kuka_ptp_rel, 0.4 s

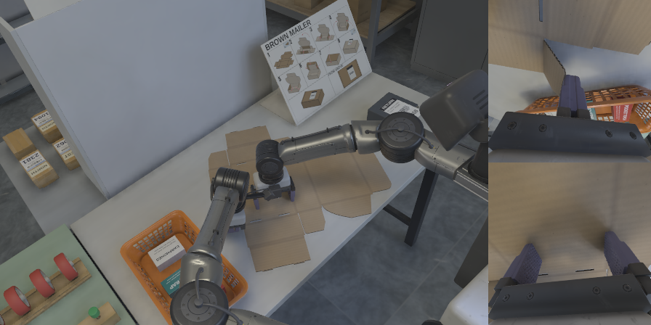R joints 96 -6 -113 50 110 -76 78, 629 67 795, 0 0 -100, -44 -90 0, 94. L joints 98 39 -100 90 89 -88 -65, 593 237 851, 7 12 -99, -90 43 -2, 0. Torso joints 148. Base. Camera 16 497 1743, 60 -35 -72, -60 -79 -12

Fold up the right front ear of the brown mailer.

R: PTP_REL {A1 0.41, A2 0.04, A3 0.17, A4 0.40, A5 0.19, A6 -0.22, A7 0.30}
R: GRIP(94.0)
L: PTP_REL {A1 -2.83, A2 -8.70, A3 0.83, A4 -19.02, A5 6.40, A6 2.59, A7 -10.27}
L: GRIP(0.1)
SET_torso({t1 -4.6})
